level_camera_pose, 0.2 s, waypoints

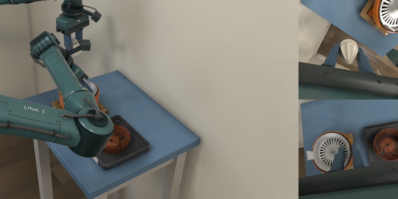R -135 637 930, 44 83 35, 65 -2 -76, 18. L -203 612 1131, 0 100 -1, -52 -1 -85, 41. Base. Camera 755, 5 58 81, 100 -9 0
R466659483544583535565498424018 L449653533500600499448499415041 B500500500

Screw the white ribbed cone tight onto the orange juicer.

R469653480544583535565498424018 L451653526500600499446499416031
